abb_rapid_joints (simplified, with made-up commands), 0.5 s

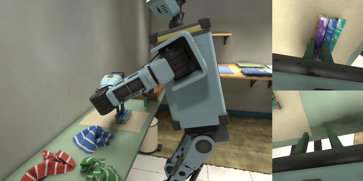R joints 56 44 -74 141 51 -102 88, 244 -160 55, 1 1 -100, -1 -100 -1, 50. L joints 75 12 -82 100 62 -96 -6, 374 -10 54, -1 1 -100, -100 1 1, 18. Torso joints 485. Base. Camera -40 988 548, 28 -90 -32, -96 -28 -3
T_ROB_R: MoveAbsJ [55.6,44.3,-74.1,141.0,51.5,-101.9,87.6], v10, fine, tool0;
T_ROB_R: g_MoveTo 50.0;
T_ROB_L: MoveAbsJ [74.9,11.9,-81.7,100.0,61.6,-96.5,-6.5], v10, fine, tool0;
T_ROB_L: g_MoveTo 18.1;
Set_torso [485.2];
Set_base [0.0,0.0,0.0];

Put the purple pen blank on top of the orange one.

T_ROB_L: MoveAbsJ [74.8,12.0,-81.8,100.0,61.4,-96.4,-6.4], v10, fine, tool0;
T_ROB_L: g_MoveTo 33.1;
Set_base [-0.1,-0.1,0.0];
